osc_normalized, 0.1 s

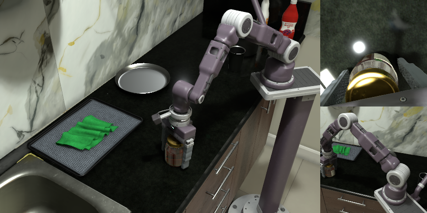R 562 211 25, 8 4 -100, 42 -91 0, 94. Camera 789 1023 883, -17 -77 -61, -98 21 0

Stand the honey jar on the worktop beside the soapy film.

[0.000, 0.000, 0.000, 0.000, 0.000, 0.000, -1.00]
